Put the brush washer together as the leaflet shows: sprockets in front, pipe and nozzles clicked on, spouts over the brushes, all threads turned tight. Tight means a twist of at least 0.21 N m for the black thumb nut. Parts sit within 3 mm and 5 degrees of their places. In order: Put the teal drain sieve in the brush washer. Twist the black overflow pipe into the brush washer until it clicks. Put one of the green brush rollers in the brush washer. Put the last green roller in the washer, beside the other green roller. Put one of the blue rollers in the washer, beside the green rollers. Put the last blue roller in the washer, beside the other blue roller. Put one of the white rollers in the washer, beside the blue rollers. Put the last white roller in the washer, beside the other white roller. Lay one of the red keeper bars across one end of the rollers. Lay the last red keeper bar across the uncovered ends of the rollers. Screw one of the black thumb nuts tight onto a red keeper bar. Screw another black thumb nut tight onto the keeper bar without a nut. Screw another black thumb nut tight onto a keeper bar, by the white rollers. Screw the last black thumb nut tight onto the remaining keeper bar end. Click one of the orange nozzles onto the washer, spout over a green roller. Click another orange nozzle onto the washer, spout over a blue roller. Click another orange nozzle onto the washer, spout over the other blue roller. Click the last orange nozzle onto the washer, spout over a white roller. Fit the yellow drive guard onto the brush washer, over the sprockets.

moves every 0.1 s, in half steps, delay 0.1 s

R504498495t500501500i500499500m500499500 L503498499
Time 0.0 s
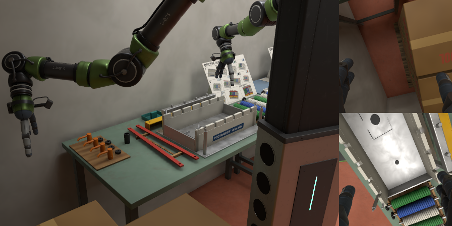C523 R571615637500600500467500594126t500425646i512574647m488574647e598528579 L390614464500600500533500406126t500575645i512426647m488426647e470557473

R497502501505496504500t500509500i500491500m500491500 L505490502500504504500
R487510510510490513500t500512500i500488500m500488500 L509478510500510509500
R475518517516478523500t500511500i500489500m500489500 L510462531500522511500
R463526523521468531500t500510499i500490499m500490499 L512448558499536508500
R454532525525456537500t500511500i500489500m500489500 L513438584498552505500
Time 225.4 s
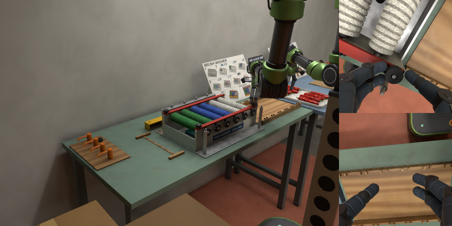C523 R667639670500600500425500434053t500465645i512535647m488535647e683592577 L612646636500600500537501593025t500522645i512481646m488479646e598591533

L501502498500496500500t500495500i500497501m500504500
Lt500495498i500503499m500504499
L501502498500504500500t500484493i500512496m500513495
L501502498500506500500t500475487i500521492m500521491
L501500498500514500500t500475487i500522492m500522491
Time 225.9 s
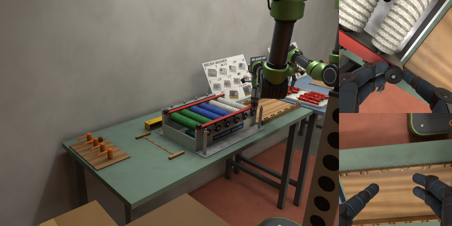C523 R667639670500600500425500434053t500465645i512535647m488535647e683592577 L612646636499600500534500594018t500517645i512482645m488481646e598591533

L502500496500542500500t500475487i500522492m500522491
L504500495501574498500t500475487m500523491
L504500495501598498500
L504500495501610498500i500520492m500522491
L504500495501614498500
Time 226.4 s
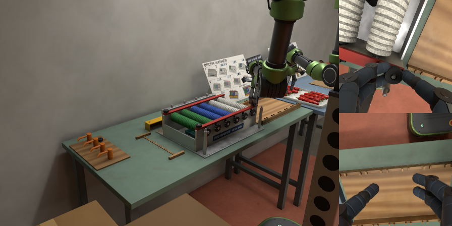C523 R667639670500600500425500434053t500465645i512535647m488535647e683592577 L613646636499600499567501574017t500517644i512483645m488482646e597590537

L502500496501610498500m500519492
L499500502502582496500
Lt500476488i500523491m500516493
L500500500501520498500
hold
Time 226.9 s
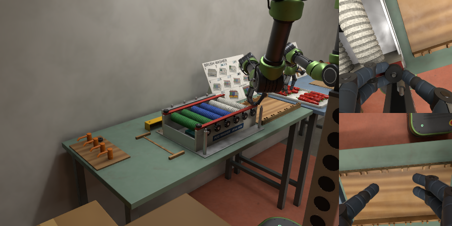C523 R667639670500600500425500434053t500465645i512535647m488535647e683592577 L613647635500600500597500525016t500516644i512482646m488485645e596588544

hold
hold
L502500501500520500500
L502500501500540500500
L502500501500556500500
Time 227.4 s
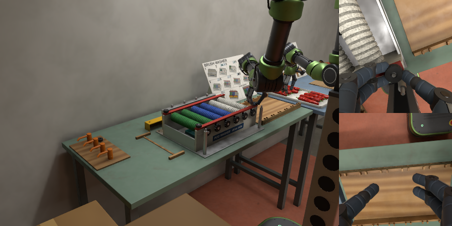C523 R667639670500600500425500434053t500465645i512535647m488535647e683592577 L613647635499600500598501519016t500516644i512481646m488484645e596587546

L502500501500564500500
L503500499501566498500
L503500499501568498500i500524490m500517493
L503500499501568498500
L503500499500564500500
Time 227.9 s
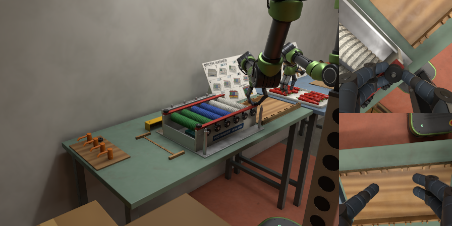C523 R667639670500600500425500434053t500465645i512535647m488535647e683592577 L613647634500600500597500476016t500516644i512481646m488484645e596585553

L503500499500548500500
hold
hold
hold
hold
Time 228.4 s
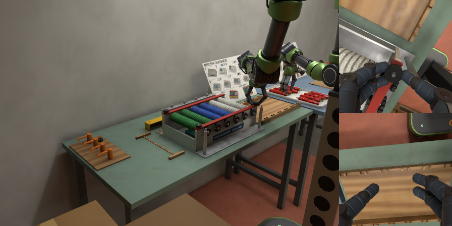C523 R667639670500600500425500434053t500465645i512535647m488535647e683592577 L613647634500600500588500453016t500516644i512481646m488485645e597583557

hold
L501498498500500500500t500476488i500525489
hold
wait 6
L503500499500496500500t500482492i500518493m500512496
L504500500500492500500t500495498i500506498m500504499
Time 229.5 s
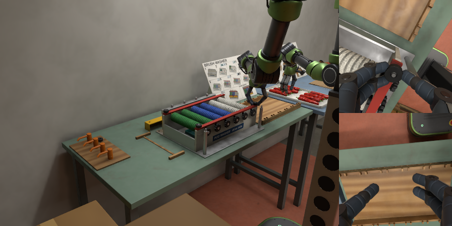C523 R667639670500600500425500434053t500465645i512535647m488535647e683592577 L613647634500600500588500453016t500516644i512481646m488485645e597583556

L504500500500490500500t500501500i500499500m500499500
L503500499500492500500t500502500i500498500m500498500
L503500499500494500500t500503500i500498500m500497500
L503500499500494500500t500503500i500498500
Lm500498500
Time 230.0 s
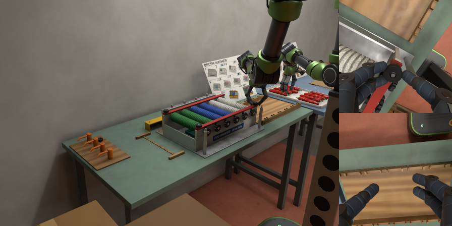C523 R667639670500600500425500434053t500465645i512535647m488535647e683592577 L613646634500600500590500457023t500519644i512478646m488481645e597583556

L500500500
L500500500
hold
hold
L501498503502462501500
L499498506502424501500
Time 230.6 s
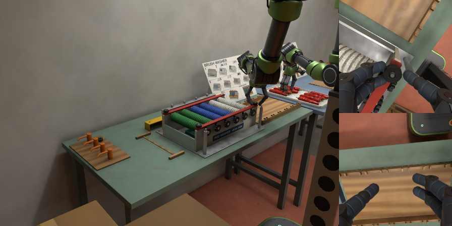C523 R667639670500600500425500434053t500465645i512535647m488535647e683592577 L613647634500600500592500462025t500521644i512477646m488480645e597584555

L499498506502392501500
L500498504503388499500t500499501i500503500m500496501
L502498501501416498500t500498501i500504500
L501498498m500498501
Lt500496501i500504501m500498501
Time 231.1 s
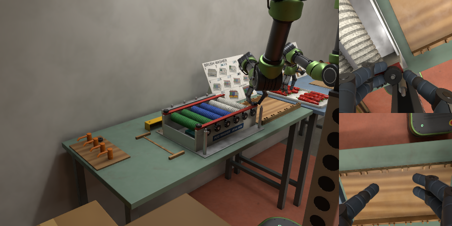C523 R667639670500600500425500434053t500465645i512535647m488535647e683592577 L613646636500600500597500523024t500520645i512479646m488476646e596588546

L499500497502496501500t500501500i500499500
L499500497502502501500t500494497i500505498m500505499
Lt500483492i500514495m500514496
L502500496501506498500t500473486i500522491m500522492
L502498496501512498500t500474486i500521491m500521492
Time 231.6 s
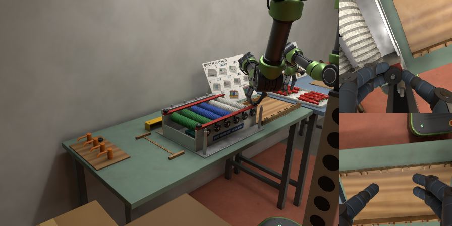C523 R667639670500600500425500434053t500465645i512535647m488535647e683592577 L613646636500600500597500523017t500516644i512483646m488479645e596588545

L500498496500526500500t500474486i500521491m500522492
L500498496500544500500
L501498494500556500500
L501498494500560500500
L501498494501544498500
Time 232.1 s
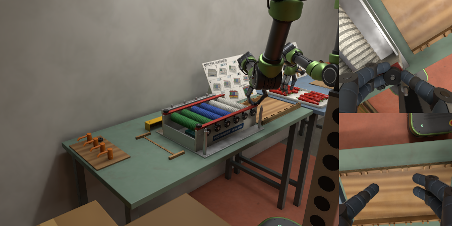C523 R667639670500600500425500434053t500465645i512535647m488535647e683592577 L613646636499600500600501496017t500515643i512483645m488480645e596586550

L500498496501526498500
hold
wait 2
L499498497500502500500
L499498497500498500500t500486494i500512496m500511497
L499498497500494500500t500499500i500501500m500501500
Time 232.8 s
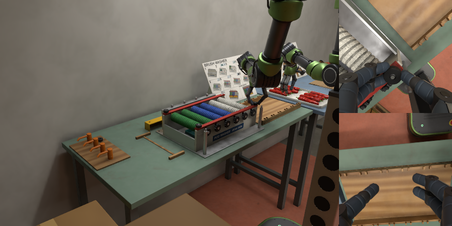C523 R667639670500600500425500434053t500465645i512535647m488535647e683592577 L613646635500600500599500486017t500515643i512482646m488480645e596585551

L499498497500490500500t500501500i500499500m500499500
Lt500502500i500498500m500497500
L499500497500492500500t500502500i500498500
L500500496500494500500
L500498496500494500500
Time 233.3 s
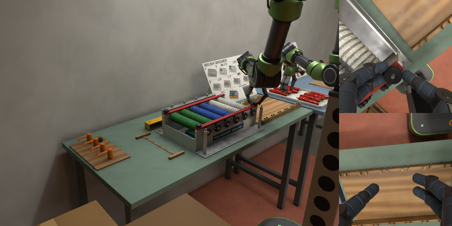C523 R667639670500600500425500434053t500465645i512535647m488535647e683592577 L613646635500600500600500491023t500519644i512480646m488477646e596586550

hold
hold
Lm500502500
hold
hold
L500500500501464498500
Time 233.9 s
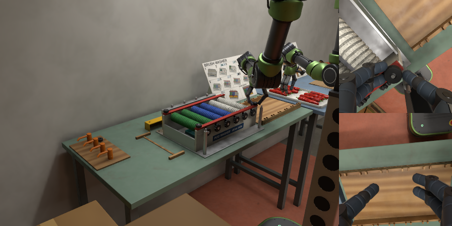C523 R667639670500600500425500434053t500465645i512535647m488535647e683592577 L613646635500600500600500493023t500519644i512479646m488478646e596586550

L500500500501430498500
L498500499501400498500
L499498497501396498500t500499502i500503501m500498501
L499498497501422498500t500498501i500504500
Lt500497501i500504500
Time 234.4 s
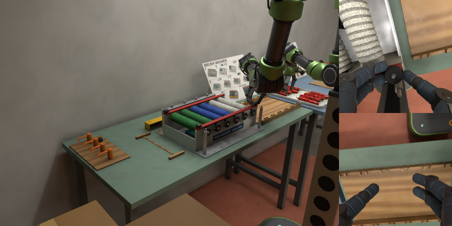C523 R667639670500600500425500434053t500465645i512535647m488535647e683592577 L613646636500600500588500547023t500519645i512480647m488477646e597589541

L501500498t500496498i500504498m500504499
Lt500484493i500513495m500514496
L502500496502502501500t500475486i500521491m500522492
Lt500473485i500523490m500522491
L502498496500506500500t500473485i500523490m500522491
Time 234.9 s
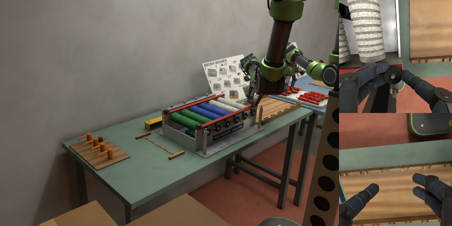C523 R667639670500600500425500434053t500465645i512535647m488535647e683592577 L613646636500600500585500552017t500516644i512482646m488480645e597589540

L500498496500512500500t500474486
L500498496500532500500
L501498494500554500500
L501498494500570500500
L501498494501578498500
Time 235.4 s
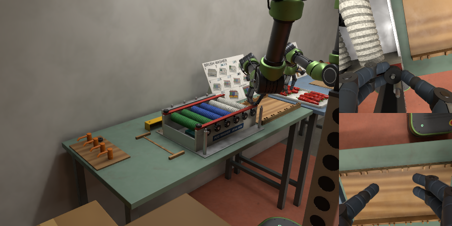C523 R667639670500600500425500434053t500465645i512535647m488535647e683592577 L613647635500600500595500531017t500516644i512482646m488481645e596588543

L500498496501580498500
L500498496501578498500
L502496496500558500500
Li500525489m500519492
hold
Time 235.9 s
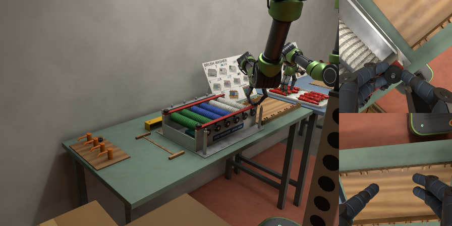C523 R667639670500600500425500434053t500465645i512535647m488535647e683592577 L613646635500600501599500487017t500515644i512481646m488482645e596586551

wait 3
Lt500486494i500513496m500510497
Lt500501500i500501500m500501500
Lt500502500i500499500m500499500
L500498500t500503500i500498500m500498500
Lt500503500i500497500m500497500
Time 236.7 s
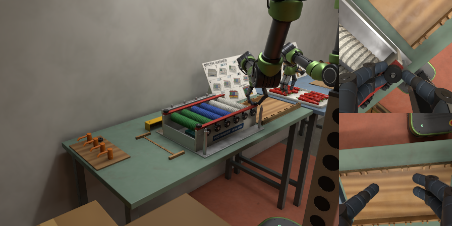C523 R667639670500600500425500434053t500465645i512535647m488535647e683592577 L613646635500600500599500485022t500518644i512479647m488480646e596585551

Lm500497500
hold
Lt500501500m500498499
Lm500499500
Lt500502500
Lt500503501i500499500m500500501
Lt500504501m500500501
hold
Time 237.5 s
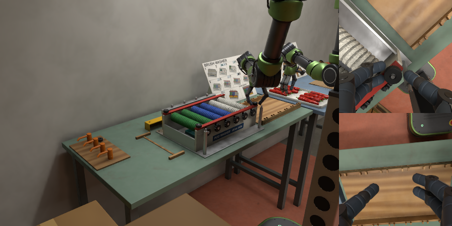C523 R667639670500600500425500434053t500465645i512535647m488535647e683592577 L613646635500600500599500484031t500524645i512476647m488476646e596585551

Lm500499501
L498488495
L492470494500496500500
L471454487500488500500t500501500
L437450474500474500500
L400458460500458500500
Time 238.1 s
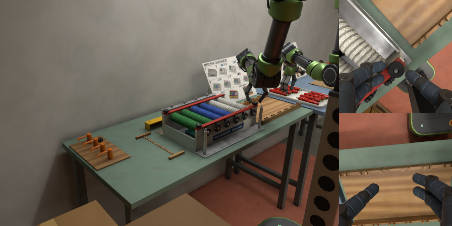C523 R667639670500600500425500434053t500465645i512535647m488535647e683592577 L609641634500600500599500490033t500525645i512476647m488475647e595586549

L370470447502442501500
L353482442502430501500
L344490438501424503500
L343496439501420503500
L345502440501418503500
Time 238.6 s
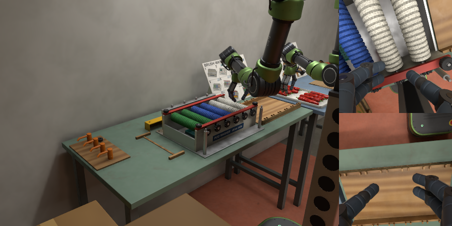C523 R667639670500600500425500434053t500465645i512535647m488535647e683592577 L581637623500600501594500535033t500526645i512476647m488475647e590591534

L349506442501416503500
L353510442501416503500
L355512442503416503500
L357514443503416503500
L358516446503416503500
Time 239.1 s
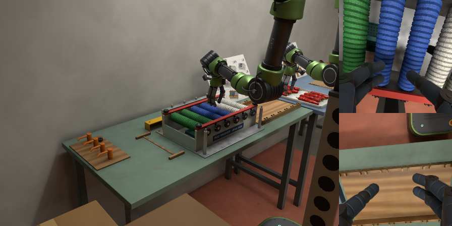C523 R667639670500600500425500434053t500465645i512535647m488535647e683592577 L551638612498600502559500581033t500526645i512476647m488475647e589592525

L360518447504416502500
L361518447504416502500
L360520447504416502500
L358522446503416503500
L356524445503416503500
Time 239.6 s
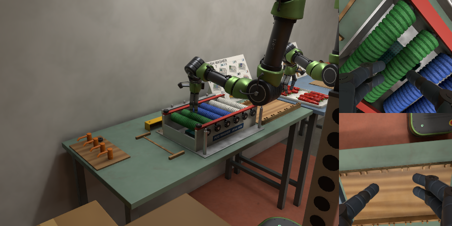C523 R667639670500600500425500434053t500465645i512535647m488535647e683592577 L523642601498600503504498600033t500526645i512476647m488475647e587592524

L354526444503416503500
L350528444504416502500
L350530444504418502500
L351532445504422502500
L361532447504430502500
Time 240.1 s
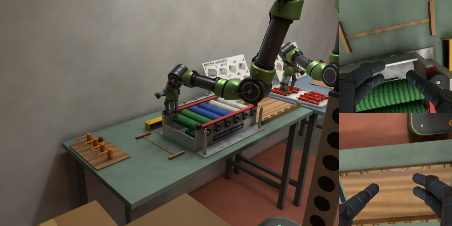C523 R667639670500600500425500434053t500465645i512535647m488535647e683592577 L494648590496600503449496586033t500526645i512476647m488475647e577590527

L374532453503440503500
L391530459503448503500
L408530466501458503500
L425528471501466503500
L442524479501474503500
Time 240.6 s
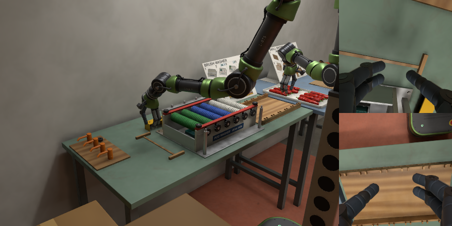C523 R667639670500600500425500434053t500465645i512535647m488535647e683592577 L472655582495600503422494563033t500526645i512476647m488475647e565586531

L461518485501482503500
hold
hold
L498500499
hold
